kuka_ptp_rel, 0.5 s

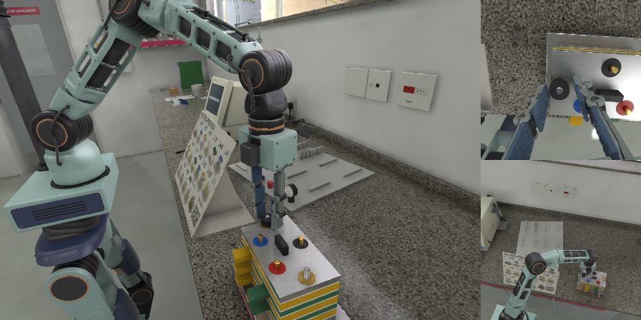R joints 17 41 -39 84 28 65 -80, 446 -370 173, 0 1 -100, 33 -94 -1, 39. Torso joints 450. Base. Camera 268 -787 498, 27 87 -41, 95 -32 -7

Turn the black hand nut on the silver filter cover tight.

PTP_REL {A1 6.34, A2 -2.35, A3 10.27, A4 -0.65, A5 -7.65, A6 -1.17, A7 -43.95}
GRIP(19.6)
